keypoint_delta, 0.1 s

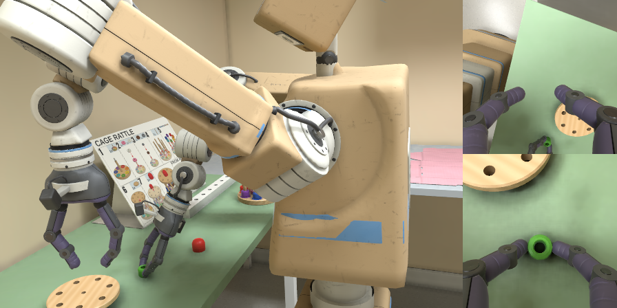R -233 474 876, -50 85 -20, -38 0 93, 25, tips 0 -21 146, 0 21 146. L -237 294 581, 0 100 0, -100 0 4, 32, tips 0 25 146, 0 -24 146. Base. Camera 495, -2 24 97, 100 7 0

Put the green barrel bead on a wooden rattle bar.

R500499501494500516507500484t500509497i500487496 L500500500495500500504500500i500500500 B500500500
